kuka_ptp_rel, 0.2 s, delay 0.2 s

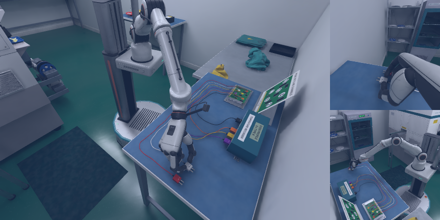R joints 46 53 75 -76 23 129, 623 -652 32, 53 -17 -83, -32 -95 -1, 7, tips 25 46 154, 25 86 157, 9 61 95, -14 58 85, -30 57 77. Torso joints 567. Base. Camera 628 -949 615, -25 67 -70, 92 39 3

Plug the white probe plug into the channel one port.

PTP_REL {A1 -3.54, A2 -2.66, A3 4.31, A4 -4.11, A5 2.49, A6 5.53}
GRIP(0.0)
SET_middle({middle_x -0.1, middle_y 1.1, middle_z -1.0})
SET_ring({ring_x -0.4, ring_y 1.0, ring_z -0.8})
SET_little({little_x -0.5, little_y 0.6, little_z -1.4})
